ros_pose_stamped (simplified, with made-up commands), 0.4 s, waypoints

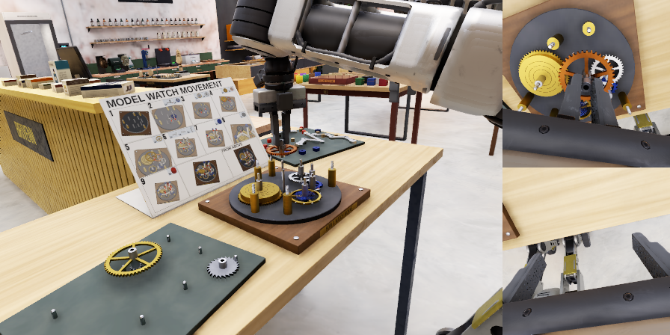R 345 -274 210, 0 0 -100, 0 -100 0, 110. L 510 28 142, 0 0 -100, -52 -86 0, 13. Base. Camera 33 614 363, 66 -66 -36, -72 -68 -7
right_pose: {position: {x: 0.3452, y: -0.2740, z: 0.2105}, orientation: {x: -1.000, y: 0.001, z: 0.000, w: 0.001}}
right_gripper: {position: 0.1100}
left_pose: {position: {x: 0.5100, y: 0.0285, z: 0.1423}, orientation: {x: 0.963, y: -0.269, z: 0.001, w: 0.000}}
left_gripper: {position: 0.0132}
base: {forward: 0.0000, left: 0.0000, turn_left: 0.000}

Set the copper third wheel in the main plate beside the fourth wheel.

right_pose: {position: {x: 0.3448, y: -0.2739, z: 0.2105}, orientation: {x: -1.000, y: 0.000, z: 0.000, w: 0.001}}
left_pose: {position: {x: 0.5100, y: 0.0286, z: 0.1297}, orientation: {x: 0.963, y: -0.269, z: 0.000, w: 0.000}}
left_gripper: {position: 0.0004}
